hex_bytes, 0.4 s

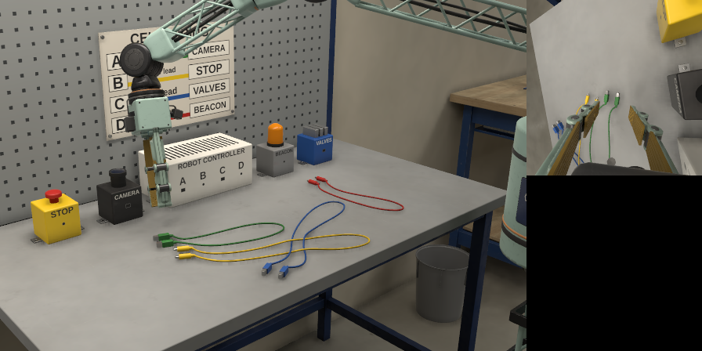R -253 606 1512, 13 94 -32, -35 34 87, 75. Base. Camera 711, 0 34 94, 100 0 0

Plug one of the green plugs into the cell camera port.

7FD7F583680080080092A800800800
